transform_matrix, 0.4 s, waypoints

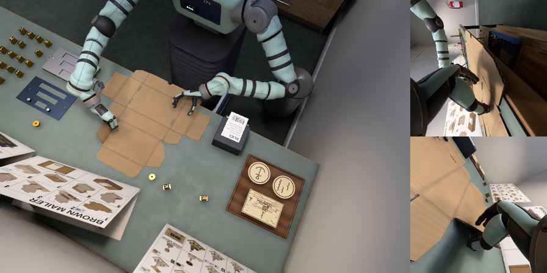R 672 -93 22, 24 19 -95, 17 96 24, 10, tips 14 18 91, 16 45 92, 5 36 63. L 453 112 8, 74 -4 -67, -2 100 -9, 57, tips 3 -6 104, 13 -76 104, 3 -76 105. Base. Camera 888 358 1022, -34 -10 -93, -47 88 8
right matrix: -0.954 0.175 0.243 0.672 0.224 0.956 0.192 -0.093 -0.198 0.237 -0.951 0.022; gripper: 0.010; thumb: 0.014 0.018 0.091; index: 0.016 0.045 0.092; middle: 0.005 0.036 0.063
left matrix: -0.675 -0.024 0.737 0.453 -0.084 0.995 -0.045 0.112 -0.733 -0.093 -0.674 0.008; gripper: 0.057; thumb: 0.003 -0.006 0.104; index: 0.013 -0.076 0.104; middle: 0.003 -0.076 0.105
base: 0.000 0.000 0.000

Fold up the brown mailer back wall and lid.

right matrix: -0.949 0.169 0.267 0.668 0.224 0.955 0.193 -0.094 -0.222 0.243 -0.944 0.030; gripper: 0.000; thumb: 0.015 0.031 0.087; index: 0.017 0.037 0.086; middle: 0.005 0.036 0.060
left matrix: -0.689 -0.027 0.724 0.457 -0.078 0.996 -0.037 0.113 -0.721 -0.082 -0.689 -0.004; gripper: 0.060; thumb: 0.013 -0.003 0.105; index: 0.018 -0.076 0.105; middle: 0.003 -0.075 0.105
